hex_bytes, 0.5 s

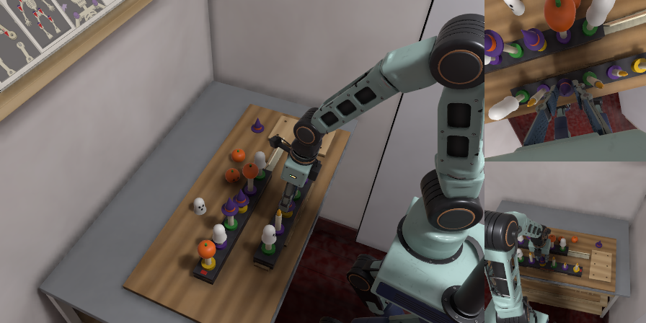R 111 927 726, -13 99 5, 43 1 90, 36. Base. Camera 1035, -1 73 68, 100 1 0

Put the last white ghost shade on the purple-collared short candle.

8607E76A1800800800BDD800800800
